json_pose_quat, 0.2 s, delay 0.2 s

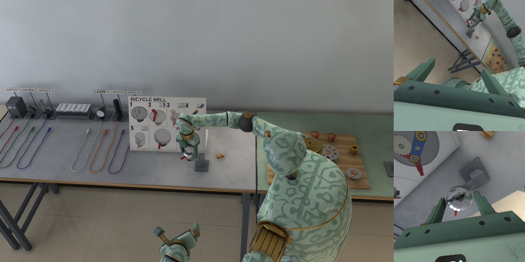R 646 -208 96, -1 0 -100, -100 4 1, 66. L 361 323 311, 37 -72 -59, -64 -66 40, 110. Base. Camera -73 882 1433, 38 -63 -67, -88 -48 -5
{"right": {"position": [0.646, -0.208, 0.096], "rotation": [0.004, 0.694, -0.720, -0.001], "gripper": 0.066}, "left": {"position": [0.361, 0.323, 0.311], "rotation": [0.327, 0.856, -0.254, 0.310], "gripper": 0.110}, "base": [0.000, 0.000, 0.000]}

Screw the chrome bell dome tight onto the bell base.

{"right": {"rotation": [0.002, 0.797, -0.604, -0.001], "gripper": 0.052}}
